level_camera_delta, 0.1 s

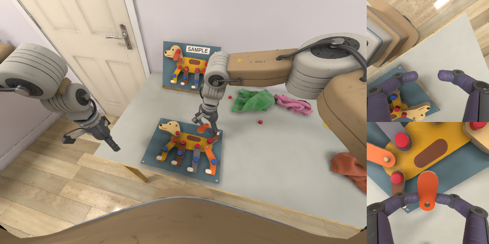R 103 493 329, 1 100 0, -62 0 78, 22, tips 0 -20 129, 0 18 130. L -270 433 216, 0 100 0, -71 0 70, 31, tips 0 24 130, 0 -23 131. Base. Head 0 53. Camera 554, 0 80 59, 100 0 0

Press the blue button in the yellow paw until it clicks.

R493500502501501500485t500509496i500486493 L501500500500500500501t500500500i500500500 B500500500 E501500
